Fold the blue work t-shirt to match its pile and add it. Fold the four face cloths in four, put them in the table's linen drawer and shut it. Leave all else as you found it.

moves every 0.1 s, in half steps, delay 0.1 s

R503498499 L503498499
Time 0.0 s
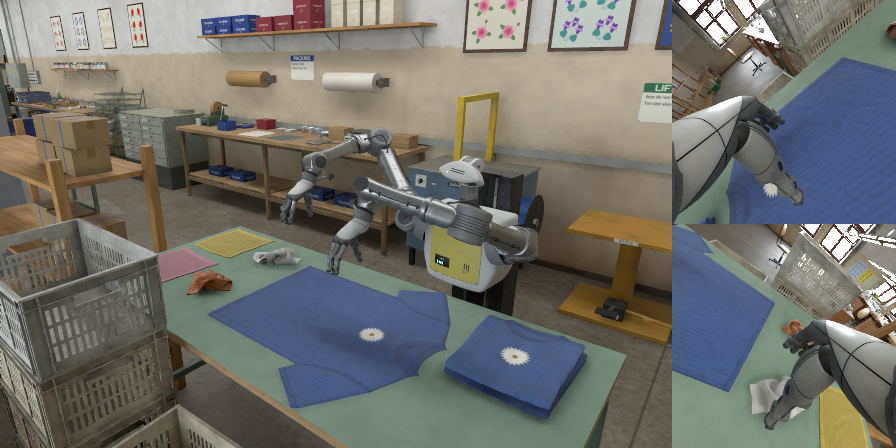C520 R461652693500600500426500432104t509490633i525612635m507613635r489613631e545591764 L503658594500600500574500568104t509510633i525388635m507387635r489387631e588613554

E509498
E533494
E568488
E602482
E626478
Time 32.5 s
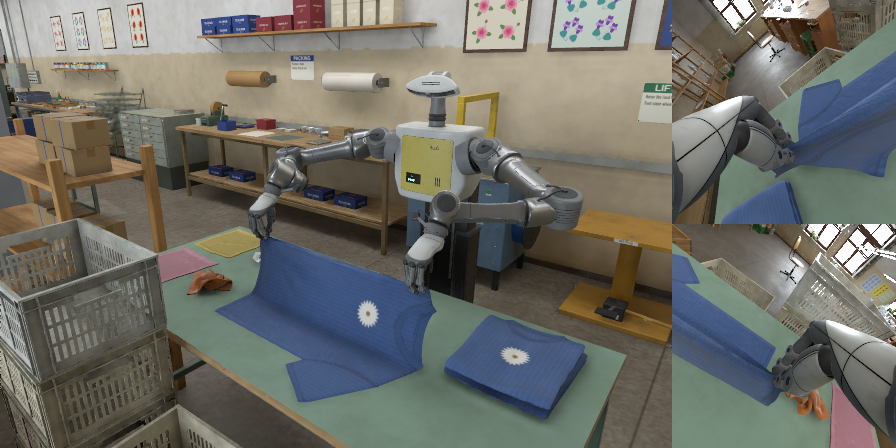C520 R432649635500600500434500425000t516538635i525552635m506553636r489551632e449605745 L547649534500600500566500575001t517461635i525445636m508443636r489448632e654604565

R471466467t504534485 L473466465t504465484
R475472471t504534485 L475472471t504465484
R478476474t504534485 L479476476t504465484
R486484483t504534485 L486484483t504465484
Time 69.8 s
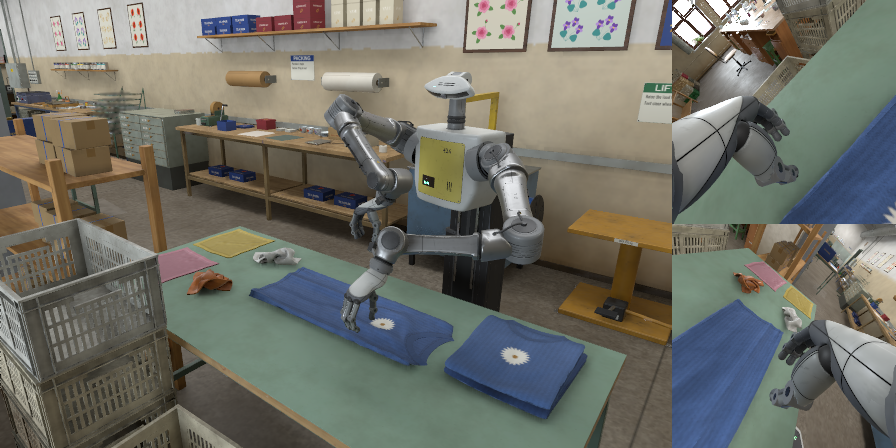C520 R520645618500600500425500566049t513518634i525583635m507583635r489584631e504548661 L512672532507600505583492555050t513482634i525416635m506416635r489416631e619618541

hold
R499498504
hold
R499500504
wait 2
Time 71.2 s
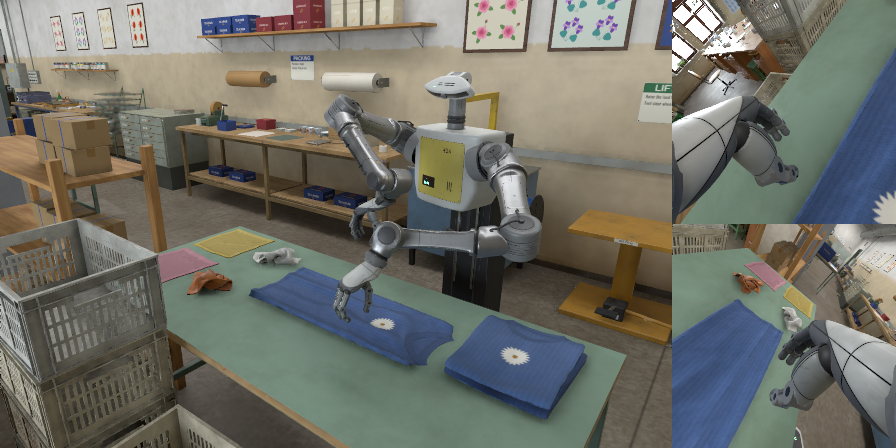C520 R520645618500600500425500566049t513518634i525583635m507583635r489584631e504548661 L507669539506600502593493536050t513482634i525416635m506416635r489416631e617616540

L473472551499540504500
L470472552501542503500
L470472552501540503500
L471474553501540503500
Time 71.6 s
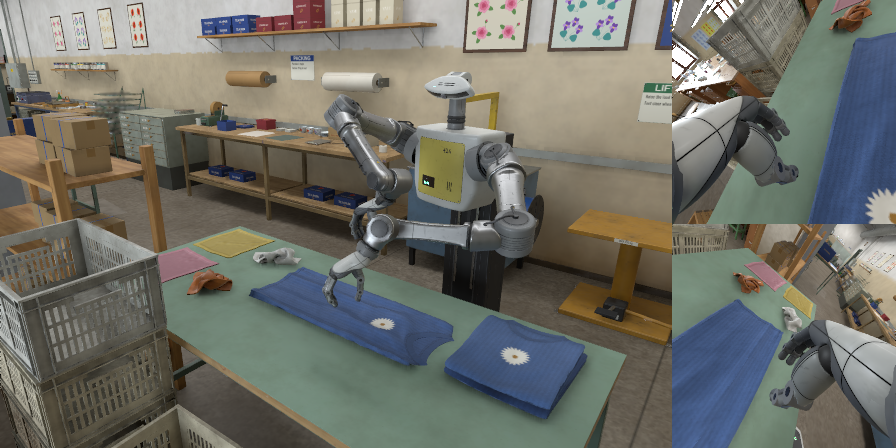C520 R520645618500600500425500566049t513518634i525583635m507583635r489584631e504548661 L501664549504600500600496508050t513482634i525416635m506416635r489416631e613613540

L473474551501540503500
L473474551501540503500
L471472550502540504500
L473472551502540504500e458480508
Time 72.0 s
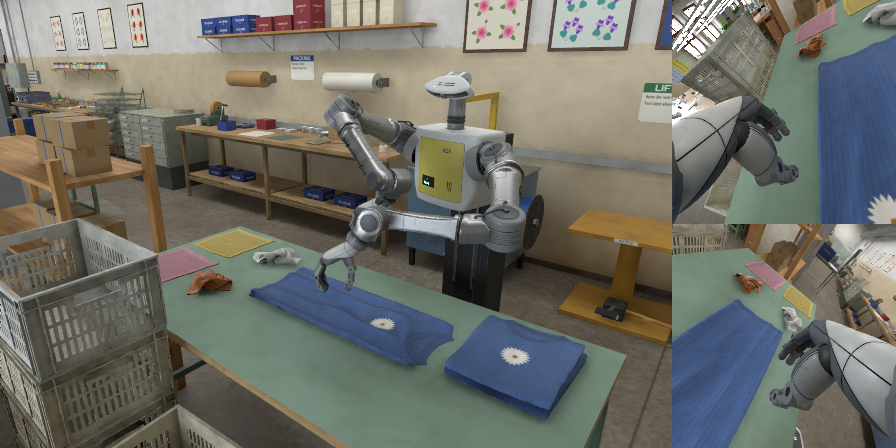C520 R520645618500600500425500566049t513518634i525583635m507583635r489584631e504548661 L495659559502600499598498479050t513482634i525416635m506416635r489416631e606609541

L473474551502540504500e454480510
L473474551501540503500
L472474549502538504500
L475476544502534504500
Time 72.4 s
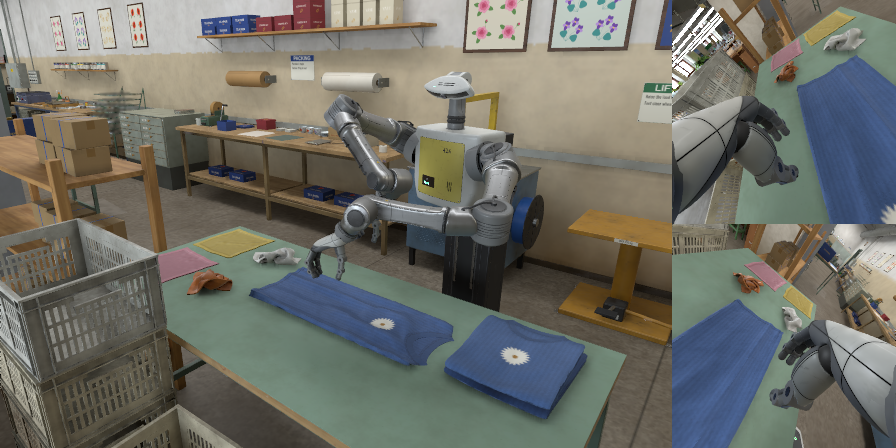C520 R520645618500600500425500566049t513518634i525583635m507583635r489584631e504548661 L489654569500600500588500452050t513482634i525416635m506416635r489416631e598606542

L480482537502528501500
R502498504 L484484530502522501500
L490488522502516501500
L495492514500510500500
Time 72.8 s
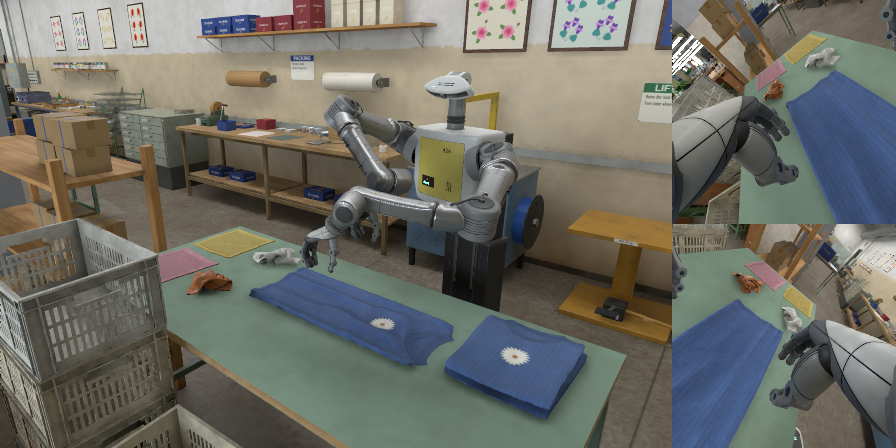C520 R520645618500600500425500566049t513518634i525583635m507583635r489584631e504548661 L485651576498600502577502436050t513482634i525416635m506416635r489416631e591604545

R501498503
L499496504
hold
hold
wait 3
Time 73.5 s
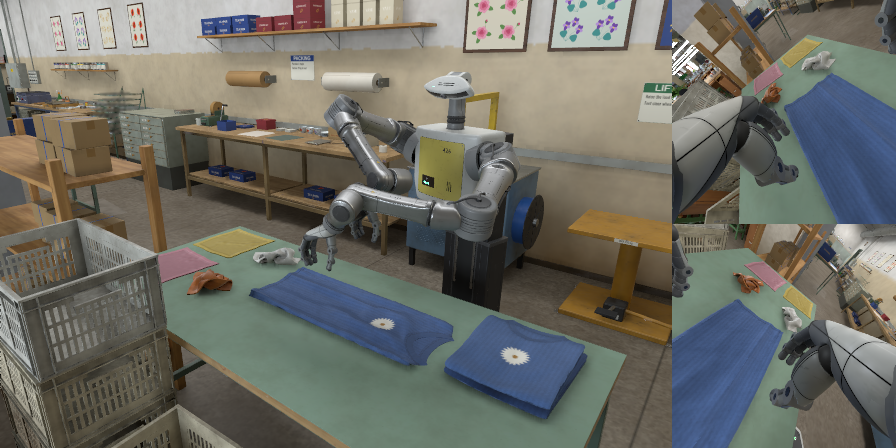C520 R520645618500600500425500566049t513518634i525583635m507583635r489584631e504548661 L484650577499600502575502434050t513482634i525416635m506416635r489416631e589604546

L499498504
hold
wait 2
R501502503 L502502504
R501514503e498518499 L502514504e496516502
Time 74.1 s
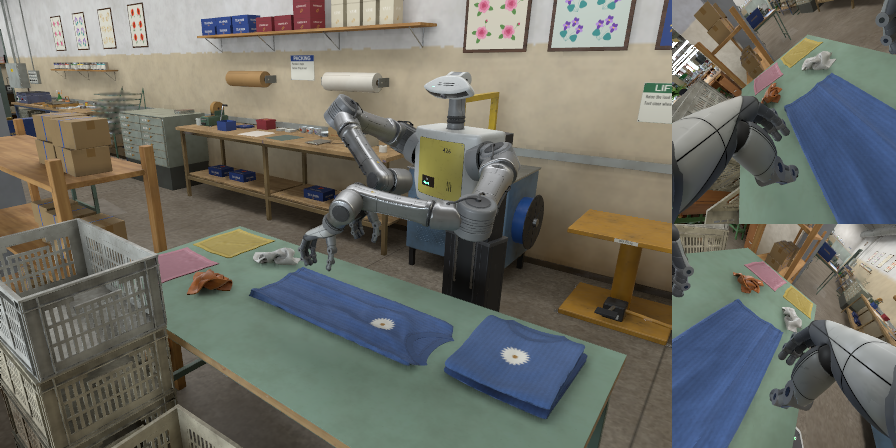C520 R520645618500600500425500566049t513518634i525583635m507583635r489584631e504548661 L484650577499600502575502434050t513482634i525416635m506416635r489416631e588604546

R501530503e498536499 L501530503e496532502
R501544503e498550499 L501544503e496546502
R501554503e498556496 L501554503e498554503
R501550503e499552497 L501550503e498550503
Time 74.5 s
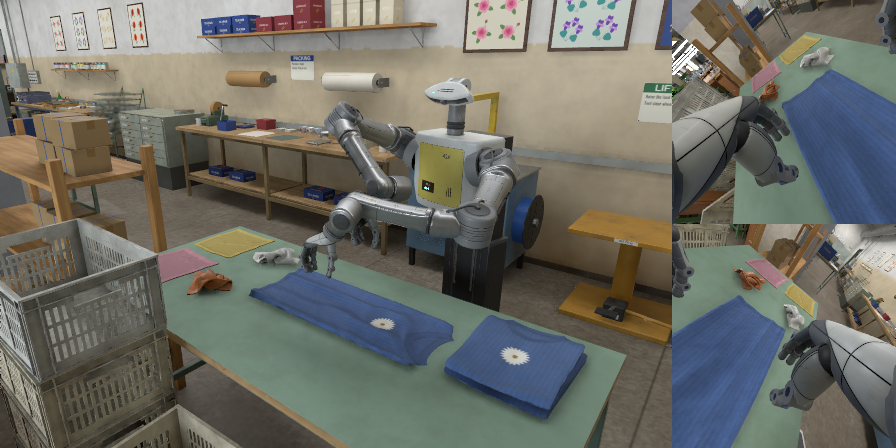C520 R520652618500600500425500566049t513518634i525583635m507583635r489584631e504554661 L484657577499600502575502434050t513482634i525416635m506416635r489416631e589609546

R502548504e499552497 L501546503e496550502
R502544504e498550499 L501542503e496548502
R502542504e498550499 L502542504e496548502
R501542503e498548499 L501542503e496548502
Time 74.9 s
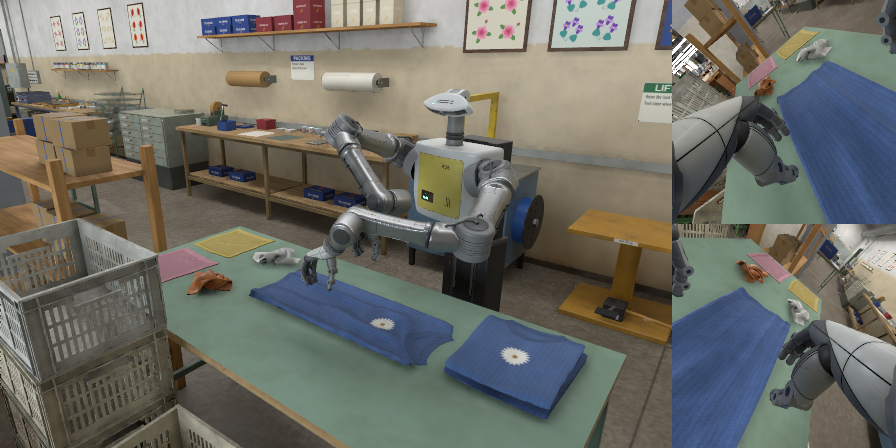C520 R520663618500600500425500566049t513518634i525583635m507583635r489584631e504564661 L484668577499600502575502434050t513482634i525416635m506416635r489416631e589619547

R501540503e497548501 L501540503e496546502
R501528503e498540503 L501528503e496538502
R501512503e498524503
Re500508500
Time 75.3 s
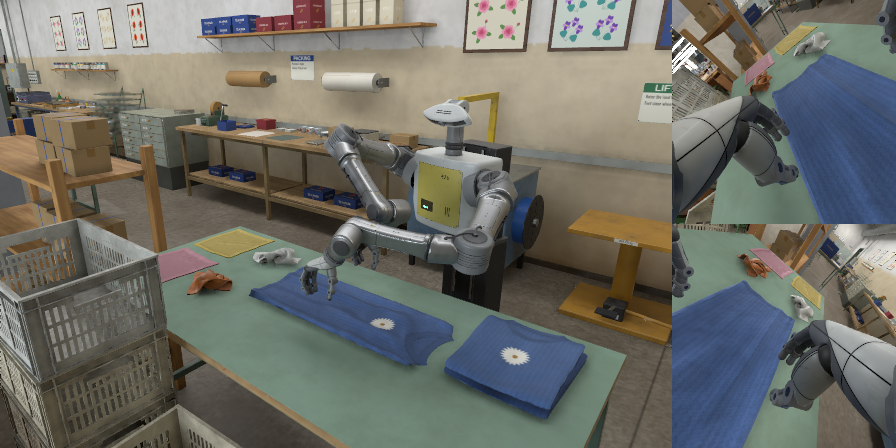C520 R520670618500600500425500566049t513518634i525583635m507583635r489584631e504573661 L484675577499600502575502434050t513482634i525416635m506416635r489416631e589628546

hold
hold
L501502503
Rt500498500i500502500m500502500r500502500 L501502503t500502500i500499500m500498500r500498500
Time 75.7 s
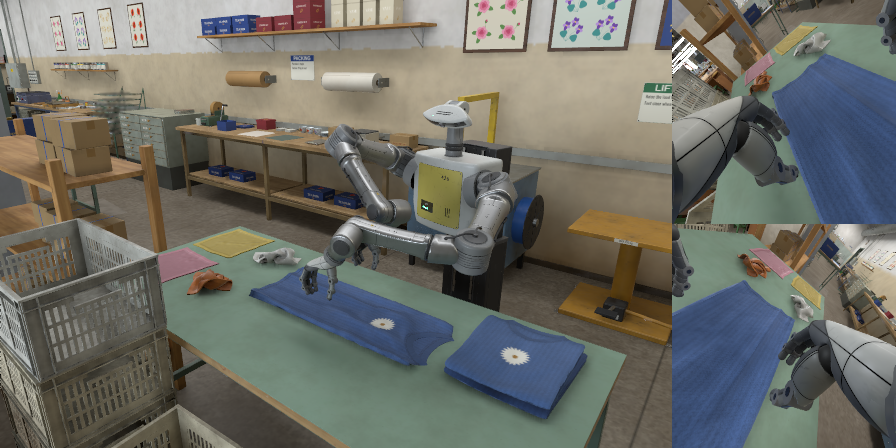C520 R520670618500600500425500566049t513518634i525583635m507583635r489584631e504573661 L484675577499600502575502434050t513482634i525416635m506416635r489416631e588628546

R499506502t499495500i500505500m500505500r500505500 L501504503t499505500i500495500m500495500r500495500
R501514503 L502510504
R501530503502500501500 L502524504i500497500
R499544502 L502534504499500502500
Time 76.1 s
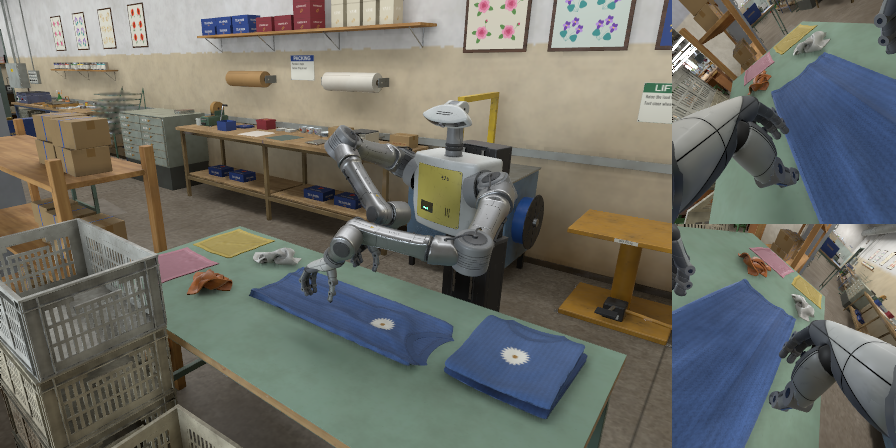C520 R520672618500600500425500566058t513514634i525588635m507588635r489589631e504574661 L484677578499600502575502434059t513486634i525412635m506412635r489411631e589629547

R498550499 L503540502
R498550499 L502542504
R499550502 L504540505
R499550502501500503500 L504540505
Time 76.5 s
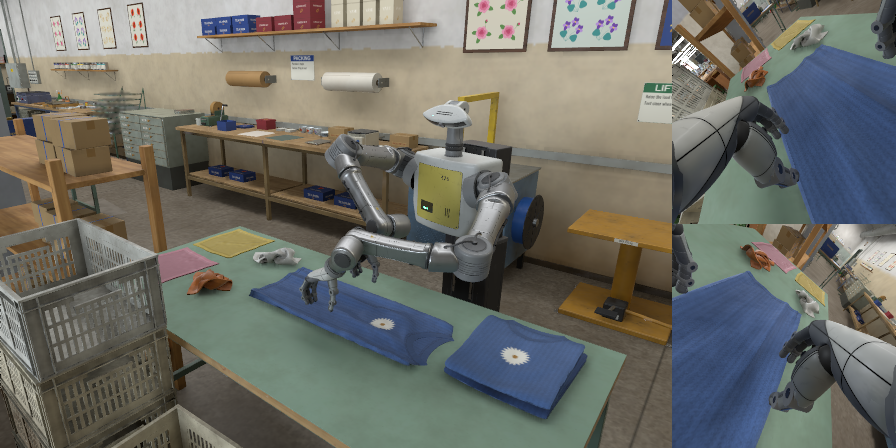C520 R520682617499600501425499566058t513514634i525588635m507588635r489589631e504581658 L484685578498600501575502434059t512487634i525411635m506412635r489411631e589634547

R499550502 L504540505
R498548499 L502538504
R499536502500498500500 L503530502
R499522502 L502518504
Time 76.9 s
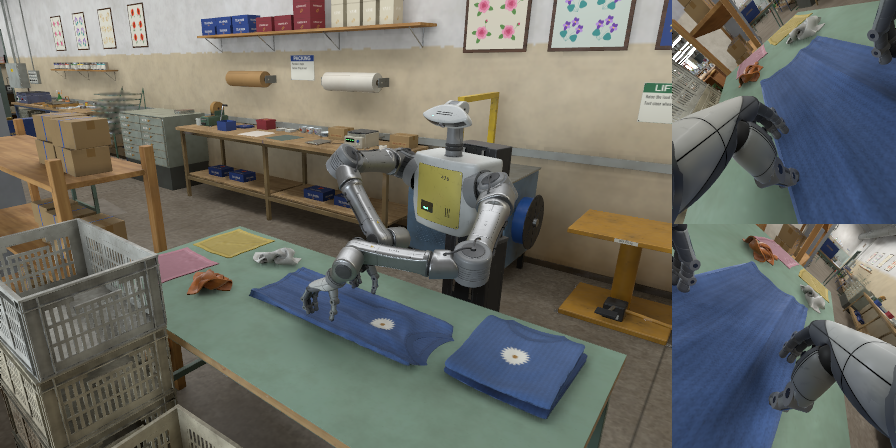C520 R519693617498600502425498566058t513514634i525588635m507588635r489589631e505589655 L485693578498600501575502434059t512487634i525411635m506412635r489411631e590638549

R501510503
hold
hold
hold
R501502503 L499504502
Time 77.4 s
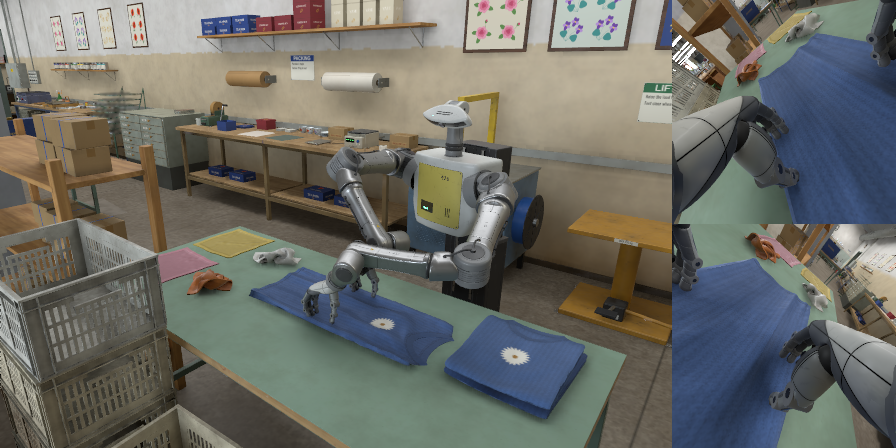C520 R519695617498600502424498565058t513514634i525588635m507588635r489589631e505592654 L485695578498600501575502434059t512487634i525411635m506412635r489411631e590640549

R501508503 L499512502
R501514503 L501518503
R501514503 L502518504
R501510503 L502516504
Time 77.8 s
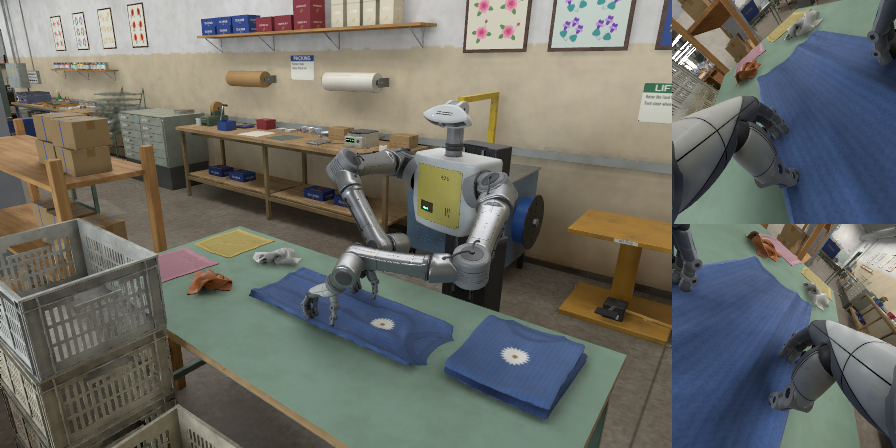C520 R519697617498600502424498565058t513513634i525588635m507588635r489589631e505593654 L485698578498600501575503434059t512487634i525411635m506412635r489411631e590641550

R501502503 L501514503
hold
R499500502 L503510502
L502508501t500499500m500499501
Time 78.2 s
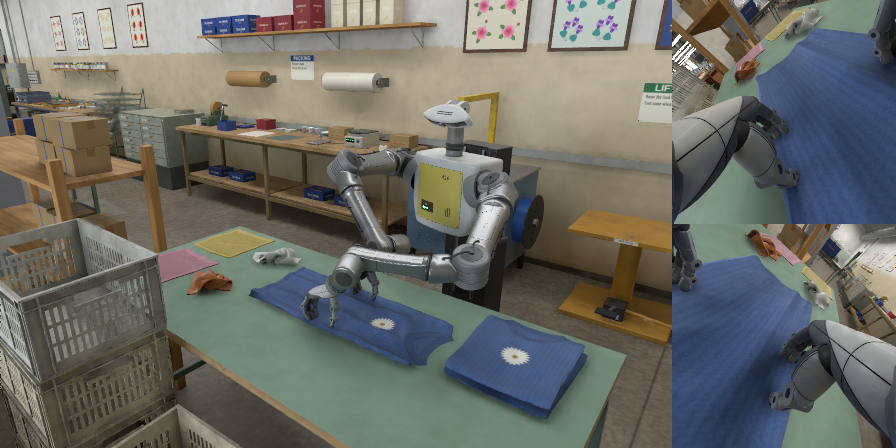C520 R519698617498600502424498565058t513513634i525588635m507588635r489589631e505594653 L484699578498600501575502434060t512488634i525412635m506412635r489411631e589642550

R499502502
R501502503 L503506502502500501500
Lm500498500
R499502502 Li500499500
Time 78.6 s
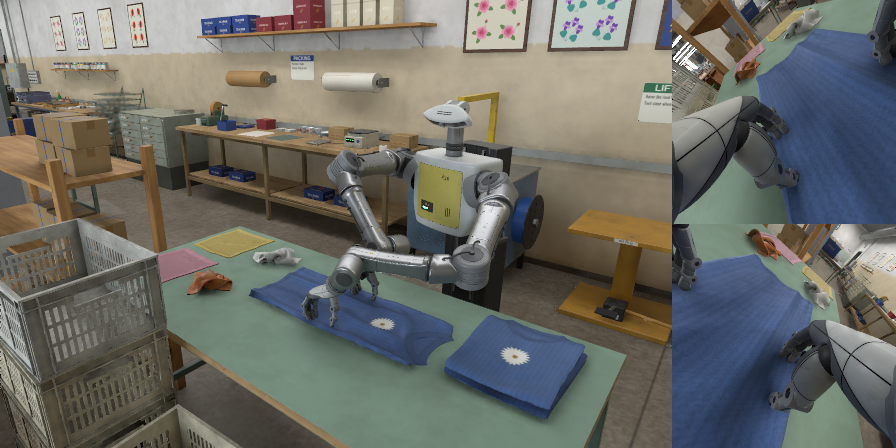C520 R519698617498600502424498565059t512513634i525588635m507588635r489589631e505594653 L485698578497600501575503434060t512487634i525412635m506412635r489411631e590642550

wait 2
R501502503m499501501 Lt500499501
R501504503
Ri500501501
Rt500499501
Rm500502500
hold
Lm501499501
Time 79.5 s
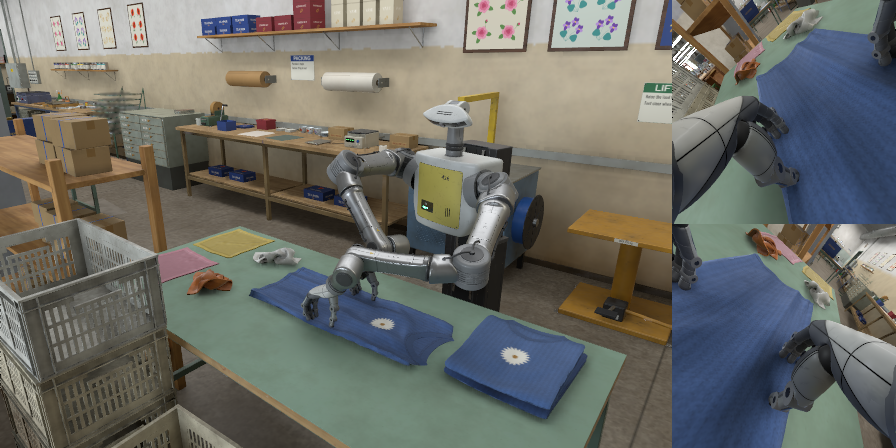C520 R519698617499600501424498565059t512513634i525588636m506589635r489589631e505594653 L485698578497600501575503434060t512487634i525411635m506411635r489411631e590642550

Ri500501499
Li499500500
Rt500499500 Lt500500499
Rt500502500i500496500m500497500r500496500 Lt500497500i500503500m499504500r500503500
Rt501504499i500495500m500495500r500495500 L501506503t501496500i500505500m499506500r500505500
Ri500495500r500495500 Lt501495500r500505500
R499504502t501505500i500495500m500495500r500495500 Li500505500m500506500r500505500
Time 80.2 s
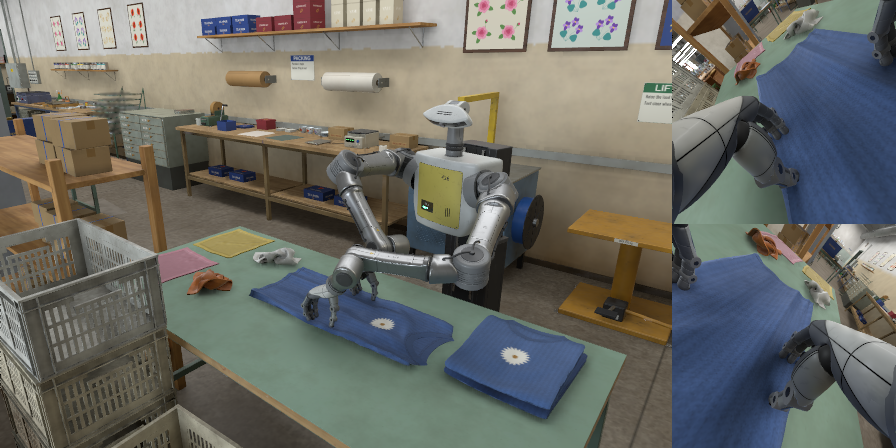C520 R519698617499600501424498565056t513514634i525586635m506587635r489586632e505594654 L485698578497600501575503434057t512487634i525413635m506414636r489413631e590642550

Ri500495500m500495500r500495500 Li500505500m500506500r500505500
Rt501505500m500495500r500495500 Lt501495500i500505500m500506500r500505500
Rt501505500i500496500m500495500r500495500 Lt501495500i500505500m500506500r500505500
Rt501505500i500496500m500495500r500494500 Lt501495500i500505500m500506500r500505500
